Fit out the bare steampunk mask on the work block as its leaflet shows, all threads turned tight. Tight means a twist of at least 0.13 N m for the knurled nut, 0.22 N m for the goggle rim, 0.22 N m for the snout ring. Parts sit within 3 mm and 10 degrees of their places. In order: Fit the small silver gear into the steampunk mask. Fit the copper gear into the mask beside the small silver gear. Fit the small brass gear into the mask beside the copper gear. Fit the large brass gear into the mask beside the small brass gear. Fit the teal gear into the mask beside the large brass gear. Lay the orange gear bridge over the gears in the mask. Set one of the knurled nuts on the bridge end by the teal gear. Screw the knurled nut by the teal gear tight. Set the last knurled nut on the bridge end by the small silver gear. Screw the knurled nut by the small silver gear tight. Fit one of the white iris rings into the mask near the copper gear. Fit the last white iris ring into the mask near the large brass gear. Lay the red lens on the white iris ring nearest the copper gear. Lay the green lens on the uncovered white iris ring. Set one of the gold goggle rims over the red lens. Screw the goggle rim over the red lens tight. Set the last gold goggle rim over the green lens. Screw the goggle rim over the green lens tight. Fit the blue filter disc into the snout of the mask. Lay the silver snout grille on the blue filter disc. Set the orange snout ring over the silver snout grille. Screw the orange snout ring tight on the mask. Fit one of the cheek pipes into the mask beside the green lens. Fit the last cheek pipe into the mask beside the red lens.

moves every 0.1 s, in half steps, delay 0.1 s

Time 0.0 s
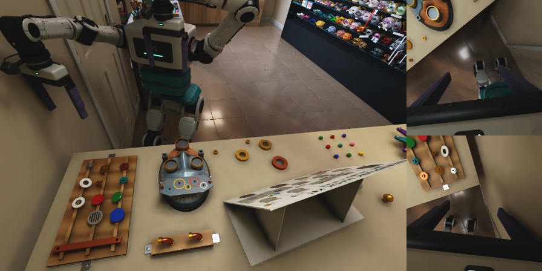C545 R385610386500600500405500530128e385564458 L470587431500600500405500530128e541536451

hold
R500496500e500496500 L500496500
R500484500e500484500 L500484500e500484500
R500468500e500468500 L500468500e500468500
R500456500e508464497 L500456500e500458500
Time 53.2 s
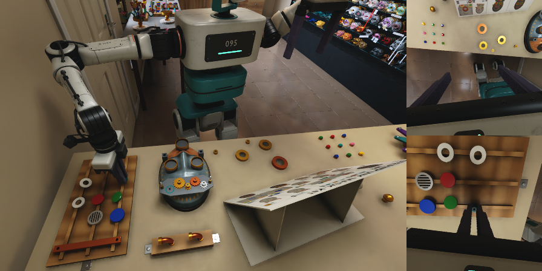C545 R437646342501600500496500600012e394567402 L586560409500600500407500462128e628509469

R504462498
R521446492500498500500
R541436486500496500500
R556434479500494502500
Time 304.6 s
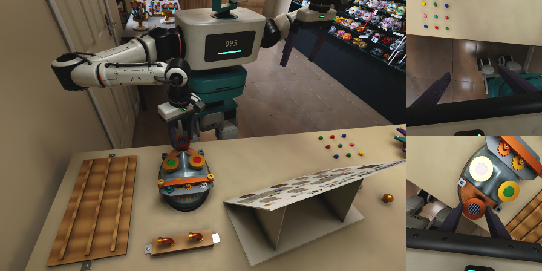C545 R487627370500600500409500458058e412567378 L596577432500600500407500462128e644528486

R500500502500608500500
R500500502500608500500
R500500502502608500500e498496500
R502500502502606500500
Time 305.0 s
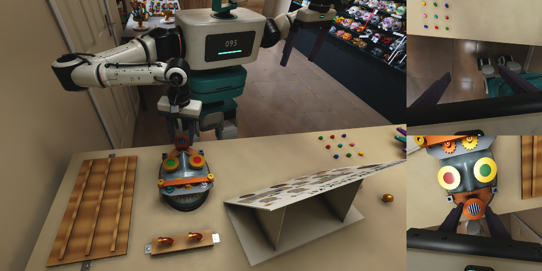C545 R486628370500600500408500539058e412567378 L596577432500600500407500462128e644528487

R502500502500594500500
R502500502500574500500
R502500502500542500500
hold
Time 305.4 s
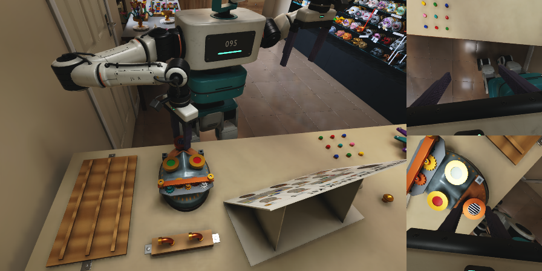C545 R486628370500600500442500581058e412567378 L596577432500600500407500462128e644528487

R502500502502502500500
hold
hold
R502500502500498500510
R502500502500498500508
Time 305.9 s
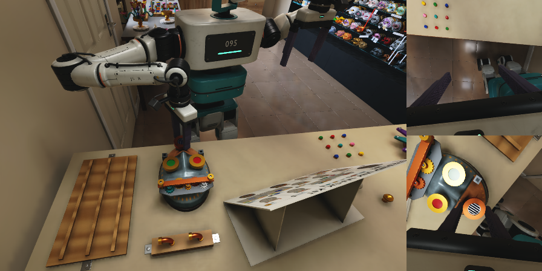C545 R486628370500600500443500582059e412567378 L596577432500600500407500462128e644528487

hold
hold
R502500500502494500500
R500500500500470500500
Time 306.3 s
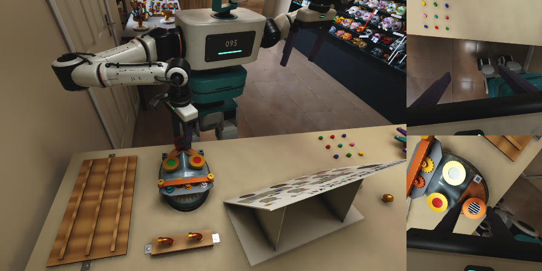C545 R487628371500600500441500581066e413567378 L596577432500600500407500462128e644528487

R500500500500438500500
R500500500500414500500e498496500
R500500500500400500500
R500500500500392500500
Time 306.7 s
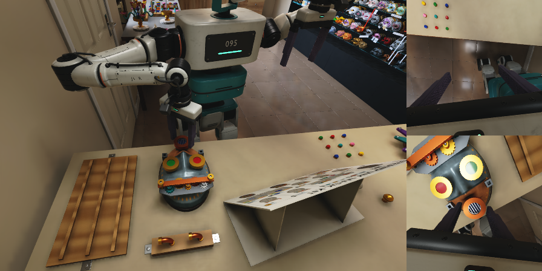C545 R487628371500600500405500533066e412567378 L596577432500600500407500462128e644528487

R500500500500390500500
R500500500500392500500
R500498500500392500500e498496500
R500498498500392500500
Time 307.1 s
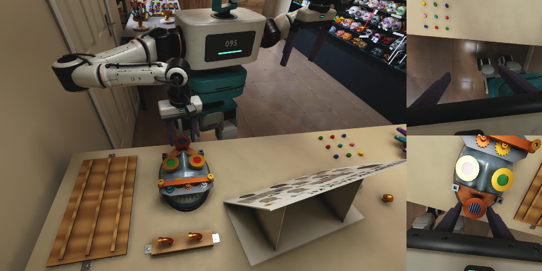C545 R487627371500600500413500451066e412567378 L596577432500600500407500462128e644528487

R500500498500394500500
R500502500500406500500
R500500500500426500500
R500498500500458500500
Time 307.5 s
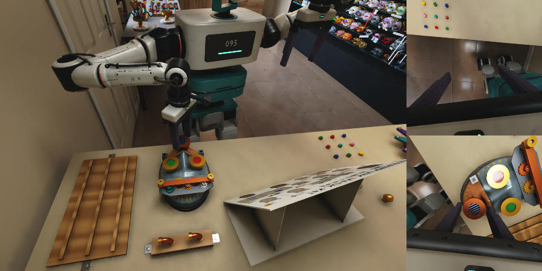C545 R487627370500600500465500406066e412568378 L596577432500600500407500462128e644528487

R500500500500486500500
hold
R500500500500500500488
hold
hold
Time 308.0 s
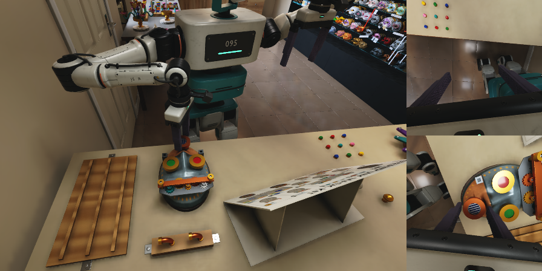C545 R487627370500600500471500404066e412568378 L596577432500600500407500462128e644528487

hold
R500500500500506500500
R500500500500532500493
R500500500500562500504
